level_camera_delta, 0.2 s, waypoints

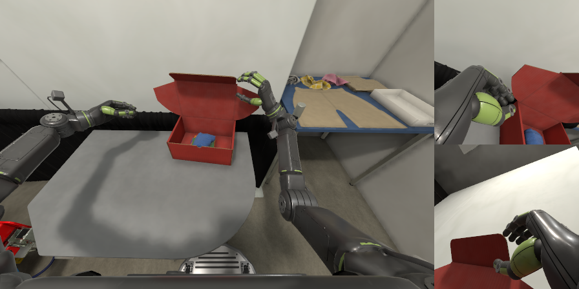R 85 257 511, -88 -2 48, -1 -100 -5, 43, tips 15 19 124, 21 78 125, 4 76 126, -13 76 122, -28 78 109. L -348 350 501, 95 27 18, 20 -1 -98, 3, tips 15 -38 124, 21 -57 125, 4 -56 125, -12 -57 121, -28 -59 109. Base. Head 0 48. Camera 1361, 0 74 67, 100 0 0

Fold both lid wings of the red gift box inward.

R517498493498502501502t500498500i500500501m500502500r500501500l500501500 L500500500500500500501t500500500i500500500m500500500r500498500l500500500 B500500500
